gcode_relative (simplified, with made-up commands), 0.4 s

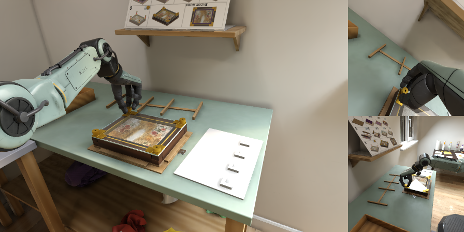R 545 416 74, 1 1 -100, 90 43 2, 16, tips 20 37 149, 32 70 151, 8 74 150, -13 52 67. Base. Camera 242 -281 411, 53 71 -46, 79 -61 -3

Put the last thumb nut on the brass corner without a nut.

G91 G1 X4.8 Y1.8 Z-0.2 A0.0 B0.0 C0.0 S42.9
M100 (thumb) -0.1 -13.1 -0.6
M100 (index) -1.0 16.6 -1.2
M100 (middle) 0.0 13.8 -0.1
M100 (ring) 0.0 -3.4 9.2
